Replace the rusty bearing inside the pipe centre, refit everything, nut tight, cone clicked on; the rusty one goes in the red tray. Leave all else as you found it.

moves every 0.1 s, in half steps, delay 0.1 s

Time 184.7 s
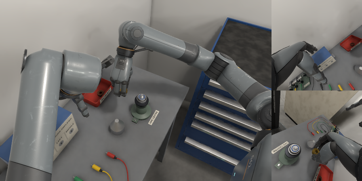C550 R497660387500600500469500405021t517529623i525566624m506567624r486543556e587637397 L456619341499600501584501446096t517513622i529394623m506393625r482393621e472598242

R568504493500490498500
R540504495
R516504498498498498500
R502502500t504527489m500486494
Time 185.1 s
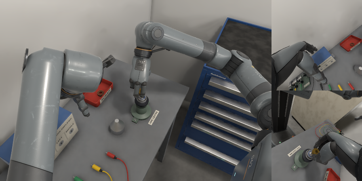C550 R510660386500600500475500403021t517529623i525566624m506566624r486543556e596637398 L456619341499600501584501446096t517513622i529394623m506393625r482393621e472598242

hold
hold
hold
R502508500
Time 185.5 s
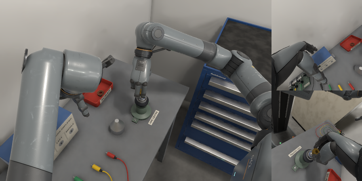C550 R510661386500600500475500403021t517529623i525566624m506566624r486543556e595637398 L456619341499600501584501446096t517513622i529394623m506393625r482393621e472598242

R502516502
R502518502t504528489
R500514500500506500500
R502508498500542500500
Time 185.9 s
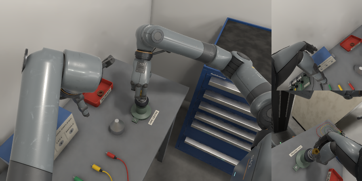C550 R510664386501600500471500404021t517529623i525566624m506566624r486543556e596638398 L456619341499600501584501446096t517513622i529394623m506393625r482393621e472598242

R504504498500582500500
R504504498500602500500
R504504498500604500500
R504504498498604502500e583448489
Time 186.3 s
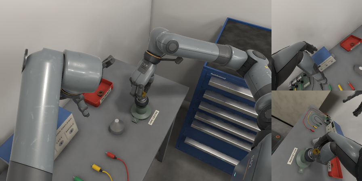C550 R510664386501600500414501449021t516529623i525566624m506567624r486543556e614634398 L456619341499600501584501446096t517513622i529394623m506393625r482393621e472598242

R504504498498604502500
R504504498498602500500
R501504496498602500500
R501504496500606500500
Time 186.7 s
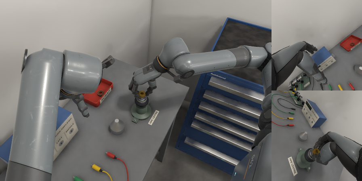C550 R510664385501600500401501512021t515530623i525566624m506567624r486543556e623626396 L456619341499600501584501446096t517513622i529394623m506393625r482393621e472597242

R502504498500598502500
R502502498500562502500t507528489i499483494m500484494
R502502498500524500500
hold
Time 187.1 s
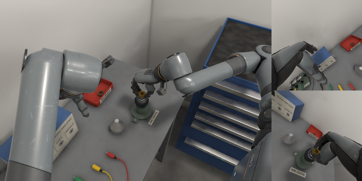C550 R510664385500600500417500556020t517530623i525566624m506567624r486543556e618630397 L456619341499600501584501446096t517513622i529394623m506393625r482393621e472597242

hold
R504498498
R504492498
hold
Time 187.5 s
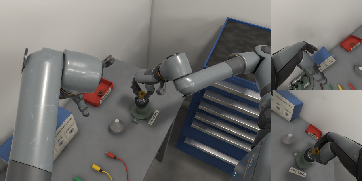C550 R510664385500600500417500556021t518530623i525567624m506567624r486543556e618630397 L456619341499600501584501446096t517513622i529394623m506393625r482393621e472597242

hold
hold
R504496498
R502500498t503521493i499487496m500489496
Rt501507498i500495499m500496499
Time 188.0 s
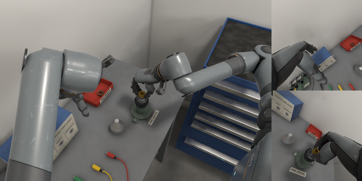C550 R510664385500600500417500556021t518530623i525567624m506567624r486543556e618630397 L456619341499600501584501446096t517513622i529394623m506393625r482393621e472597242

R504500498t500499500i500501500m500501500
Rt500499500i500501500m500501500
Rt500498500i500501500m500501500
Rt500498500i500502500m500501500
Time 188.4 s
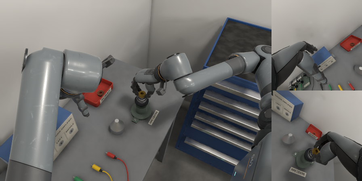C550 R510664385500600500417500556025t517528623i526570625m506570625r486543556e618630397 L456619341499600501584501446096t517513622i529394623m506393625r482393621e472597242

Rt500493500i500505500m500505500r500499502
Rt500491500i501507499m500508499r500499505
Rm500508499r500497507
Ri500501500m500502500r500498507
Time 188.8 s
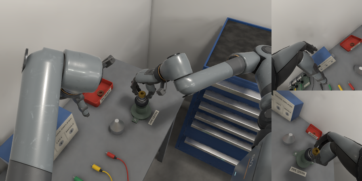C550 R511664385500600500417500556040t517520623i526576624m506577624r487541561e618630397 L456619341499600501584501446096t517513622i529394623m506393625r482393621e472597242

Rr500499505
Rt499499501r500500503
Rr500500502
Rm500499500
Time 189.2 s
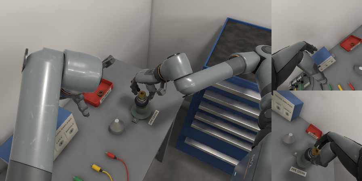C550 R511664385500600500417500556041t516518624i526575625m506575625r487540566e618630397 L456619341499600501584501446096t517513622i529394623m506393625r482393621e472597242

hold
R498500500
R487500510
R476502515
R471502508500498500500
R469502496500496500500
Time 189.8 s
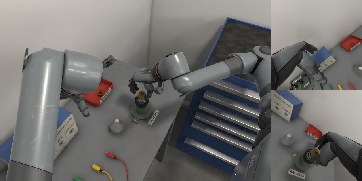C550 R507664387500600500417500555045t516514624i526575625m506575625r487540566e614632398 L456619341499600501584501446096t517513622i529394623m506393625r482393621e472597242

R466500500500496500500t501505499
R465500513500496500500t502509499
R473500526500494502500t502513499 L496502501
R486500536502494502500t499517499
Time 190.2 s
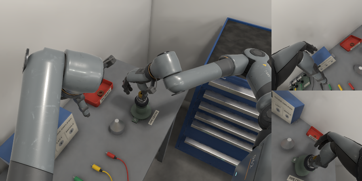C550 R501664387501600499415501553052t520507624i526575625m506575625r487540566e608635398 L456619341499600501584501446096t517513622i529394623m506393625r482393621e472597242

R509500539502494500500t495517498
R528502533t493514498 L503500506
R540504515500494500500t491504499 L507498507
R541504493500492500500t491495501
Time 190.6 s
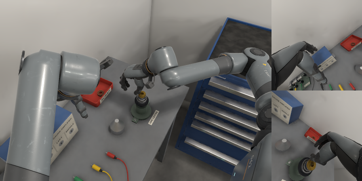C550 R502664392500600500413500550026t521533621i526575625m506575625r487540566e613632398 L455620341500600501585501447096t517513622i529394623m506393625r482393621e472597242

R531504474500492500500t492488503
R513504460500494498500t495481504 L499498494
R495504460500494498500t499478504
R477504463498492500500t503479503 L497500494
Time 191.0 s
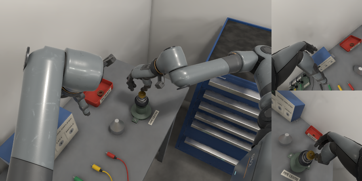C550 R507664389501600500411500546037t505522622i526575625m506575625r487540566e616631397 L457619342499600500584501446096t517513622i529394623m506393625r482393621e471597242

R465502478500492500500t508489502 L497500492
R459500497500494500500t511498501
R468500516500496502500t513507502 L496502499
R482502531500496502500t511515501 L496502502
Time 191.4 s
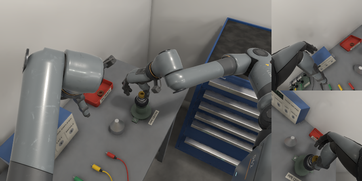C550 R501665386501600499409501542059t514500623i526575625m506575625r487540566e609634398 L456619341499600501584501446096t517513622i529394623m506393625r482393621e472597241

R501502536500494502500t504520500 L499502504
R516502534t500524500 L499502508
R531502524502494500500t494525499
R536502516502494500500t489524499 L503502510
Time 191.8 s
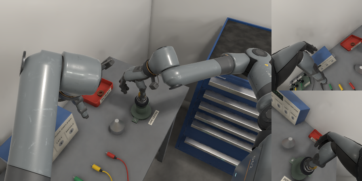C550 R502665389500600499408500539051t534508623i526575625m506575625r487540566e614632398 L456619340499600501585501447096t517513622i529394623m506393625r482393621e472597241

R531504504502494500500t485520498e534474496 L503502510
R519504493502494500500t483517498 L503500510
R500502488502492500500t484515498
R480502486500492500500t487513498
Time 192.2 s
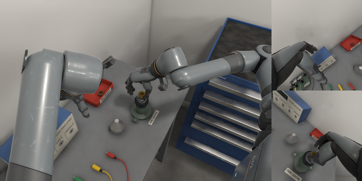C550 R507665385500600500406500535038t523521624i526575625m506575625r487540566e618629397 L457619341499600501584501446096t517513622i529394623m506393625r482393621e472597242

R465502496500492500500t487512497 L494504501
R461502509500494500500t490512497
R465502525502494500500t490513497 L494502499
R477502539502494500500t490511497 L496502502
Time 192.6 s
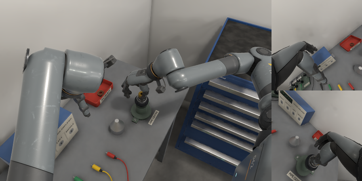C550 R501665384500600499405500531035t518524623i526575625m506575625r487540566e611633398 L456619341499600501584501446096t517513622i529394623m506393625r482393621e472597242

R499502540500494500500t491503498
R520500528500494502500t501493501 L507498505
R532498510502494502500t506488502
R536498495502494500500t507488503
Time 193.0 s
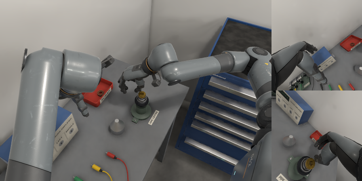C550 R502665391500600500404500527030t510529621i526575625m506575625r487540566e615631398 L456619342499600500584501446096t517513622i529394623m506393625r482393621e472597242

R528502480500494498500t506489502 L498502498
R518504467498494498500t508489502
R503502461498494500500t509492501 L499498496
R487500461500494500500t510497501
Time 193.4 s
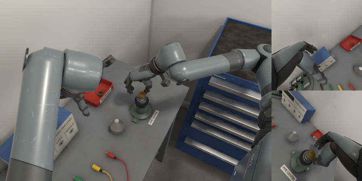C550 R507665388500600500403500523043t513515623i526575625m506575625r487540566e619629397 L456619342499600500584501446096t517513622i529394623m506393625r482393621e471597242

R469498476500496500500t507501501
R461500493500496500500t504503500
R469502512500494500500t501505500
R481500527t498507500 L502502504
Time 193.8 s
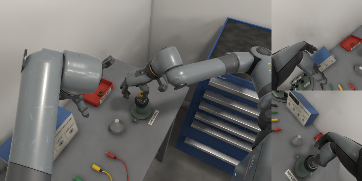C550 R500665384501600500402501519047t523512624i526575625m506575625r487540566e611633398 L456619341499600501584501447096t517513622i529394623m506393625r482393621e472597242

R496500533500496502500t497507500
R510500533500494500500t491507499
R528502527500494500500t489502499 L501500504
R540506517500494500500t487495500 L503498508
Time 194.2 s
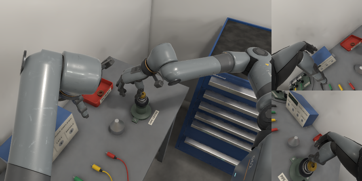C550 R499665388500600500401500516030t526528622i526575625m506575625r487540566e613631398 L455619340499600501585501447096t517513622i529394623m506393625r482393621e472597241

R544508498500494498500t489487502
R540508481500492498500t491478503
R522510465500492498500t495471505
R504510455500492498500t498467505
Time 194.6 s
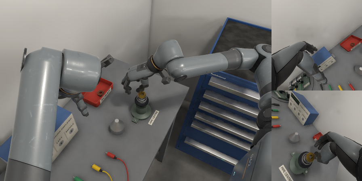C550 R505664389499600501401499512023t509536619i526575625m506575625r487540566e619628397 L456620342500600500584501446096t517513622i529394623m506393625r482393621e471597243

R483510460498494498500t505474503 L501498492
R463502479500494500500t509489501 L495500491
R462502501500494500500t510497500 L493502495
R470502518500494500500t510507501
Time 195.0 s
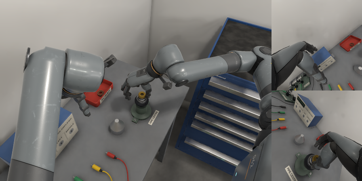C550 R502666383501600500400501507061t512498623i526575625m506575625r487540566e612633398 L456619341499600501584501446096t517513622i529394623m506393625r482393621e472597242

R485500528500496502500t505515501
R500500534500494502500t499520500
R514502532t493524500
R525502525500494500500t488527499 L497504506
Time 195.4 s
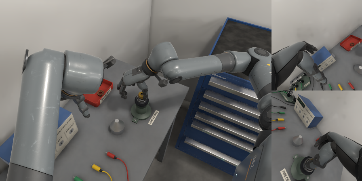C550 R502666386501600500400501504059t530500623i526575625m506575625r487540566e614632398 L456619340499600501584501446096t517513622i529394623m506393625r482393621e472597241

R528502513500492500500t486529499e536474495 L499504510
R522502497500492502500t489529498e532472496
R507500479500492502500t494526497e514486498
R498500470500494500500t498521496e500502500
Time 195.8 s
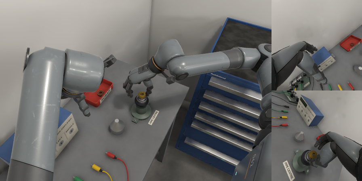C550 R507666386500600500400500499042t513517623i526575625m506575625r487540566e620627397 L457619342499600500584501446096t517513622i529394623m506393625r482393621e472598242

R503500475500494500500t502519497e508498499 L494500497
R516500486500494500500t505519497e522486495 L494502497
R515496504500494500500t505517497 L496500497
R508494515500494500500t505511498
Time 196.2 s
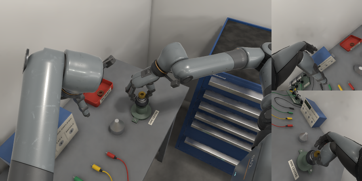C550 R510666383501600500400501495031t515527622i526575625m506575625r487540566e623625396 L456619341499600501584501446096t517513622i529394623m506393625r482393621e472598242

R504494514t503507499 L500502500
R501494510t501504499 L501502504
Rt500501500
Rt499499500
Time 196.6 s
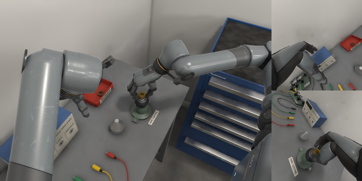C550 R510665385500600500400500493030t519529622i526575625m506575625r487540566e623624396 L456619341499600501584501447096t517513622i529394623m506393625r482393621e472598242

Rt498497500
Rt497496500
Rt497495500
Rt498495501
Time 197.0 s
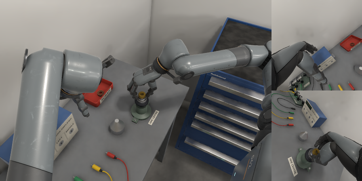C550 R510665385500600500400500493033t517525622i526575625m506575625r487540566e623624396 L456619341499600501584501446096t517513622i529394623m506393625r482393621e472598242

Rt500494501
hold
R502502500
hold
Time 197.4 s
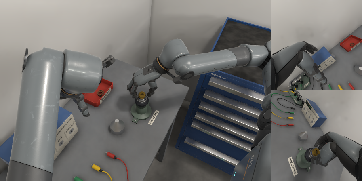C550 R510665385500600500400500493039t517519623i526575625m506575625r487540566e624624396 L456619341499600501584501446096t517513622i529394623m506393625r482393621e472598242

hold
hold
R488500500
R475500497
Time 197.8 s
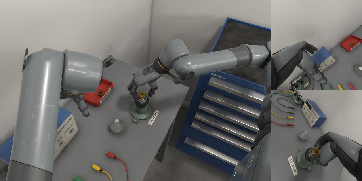C550 R509665385500600500400500493040t517519623i526575625m506575625r487540566e623625396 L456619341499600501584501446096t517513622i529394623m506393625r482393621e472598242

R474500487500494500500
R481500478500490500500
R479500476500488502500
R471500481500486502500t501507500 L498500496
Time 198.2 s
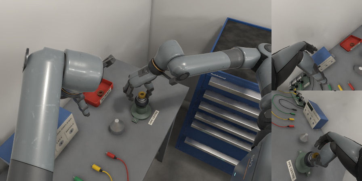C550 R505666382500600500401500486048t517511624i526575625m506575625r487540566e617629398 L457619341499600501584501446096t517513622i529394623m506393625r482393621e472598242

R467500494500486500500t501510500
R467500506500488500500t499513499
R475500521500488502500t496515499 L496502502
R488500530500486502500t493511498
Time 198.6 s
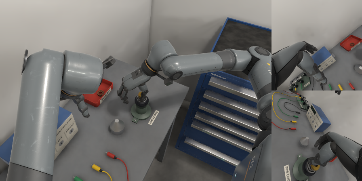C550 R500665381501600500402501479038t524521624i526575625m506575625r487540566e610632398 L456619340499600501584501447096t517513622i529394623m506393625r482393621e472598242

R505502536500486502500t491505499 L501500506
R522504527500486500500t493498500
R533504518500486500500t494493501 L504498503
R537504505500486500500t496487502
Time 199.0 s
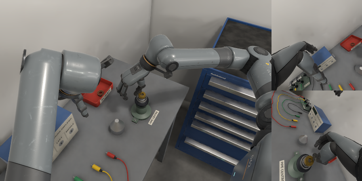C550 R501665387500600500405500469024t514535620i526575625m506575625r487540566e612631398 L455619341499600501585501447096t517513622i529394623m506393625r482393621e472598242

R537504491500486498500t499482503
R533504478500486498500t502480503
R520504465500486500500t508482503 L503498496
R503500461500488500500t509491501
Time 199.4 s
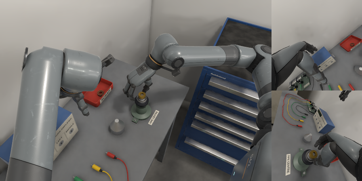C550 R507666384500600500408500460045t511514623i526575625m506575625r487540566e617630398 L456619342499600500584501446096t517513622i529394623m506393625r482393621e472598242

R486500470500488500500t507497501
R473502477500488500500t504502500 L496502499
R470502490500488500500t502507500
R470498500500486500500t499511500
